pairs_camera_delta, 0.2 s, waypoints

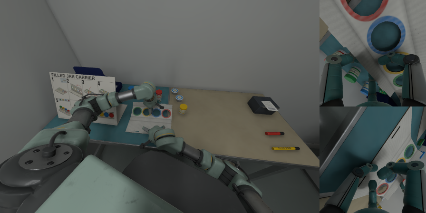R -45 159 643, -29 12 95, -3 -99 12, 13, tips 0 6 143, 16 10 108, -16 9 109. L -54 -1 765, 4 35 94, -10 93 -34, 30, tips 0 22 126, 20 -13 131, -20 -13 131. Base. Head 26 46. Camera 583, 0 -70 -72

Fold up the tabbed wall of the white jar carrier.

R: position x=+2 y=+11 z=+11 rotation rx=-1.4 ry=-0.2 rz=+0.2 grip=+17 thumb thumb_x=+0 thumb_y=-38 thumb_z=+14 index index_x=+0 index_y=+0 index_z=+0 middle middle_x=+0 middle_y=+0 middle_z=+0 | L: position x=+0 y=+8 z=-2 rotation rx=+2.4 ry=+0.0 rz=+0.0 grip=+3 thumb thumb_x=+0 thumb_y=+5 thumb_z=+5 index index_x=+2 index_y=+1 index_z=-1 middle middle_x=-2 middle_y=+1 middle_z=-1 | base forward=+0 left=+0 turn_left=+0.0
